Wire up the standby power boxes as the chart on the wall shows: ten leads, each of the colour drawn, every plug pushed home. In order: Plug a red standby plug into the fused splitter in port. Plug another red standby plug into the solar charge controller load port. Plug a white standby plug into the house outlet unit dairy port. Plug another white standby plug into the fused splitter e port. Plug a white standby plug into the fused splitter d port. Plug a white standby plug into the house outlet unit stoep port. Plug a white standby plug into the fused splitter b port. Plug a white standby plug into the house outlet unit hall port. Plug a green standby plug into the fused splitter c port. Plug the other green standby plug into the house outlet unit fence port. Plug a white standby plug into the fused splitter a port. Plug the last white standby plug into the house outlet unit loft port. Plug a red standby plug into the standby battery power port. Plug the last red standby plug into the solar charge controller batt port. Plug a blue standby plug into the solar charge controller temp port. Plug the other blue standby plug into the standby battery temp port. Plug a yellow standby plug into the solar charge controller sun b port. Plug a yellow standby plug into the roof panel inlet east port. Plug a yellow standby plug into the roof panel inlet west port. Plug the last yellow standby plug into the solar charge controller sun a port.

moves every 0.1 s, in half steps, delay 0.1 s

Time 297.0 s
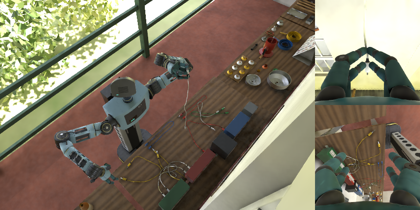C558 R405860349521596516442499581088t519448631i519552631m481552631r481448631e335812390 L529748461570485431570499571000t519505632i519492632m481490630r481511631e535809532

hold
hold
hold
hold
hold
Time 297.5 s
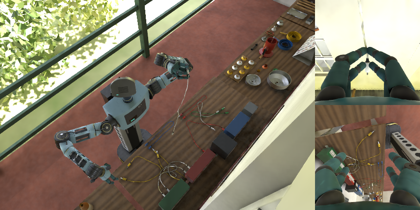C558 R405860349521596516442499581088t519448631i519552631m481552631r481448631e335812390 L529748461570485431570499571000t519505632i519492632m481490630r481511631e535809532

hold
L498512494502500503500
L497526485506500506500
L495550472514500514500
L496574462523500523500
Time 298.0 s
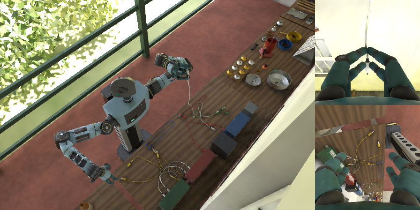C558 R405860349521596516442499581088t519448631i519552631m481552631r481448631e335812390 L529750460571486430570499571000t519505632i519492632m481490630r481511631e535809531

L498604461532500534500
L497626463541500543500
L497638466545500545500
L495642465547500545500e504498485
L495640450543500543500e505496482
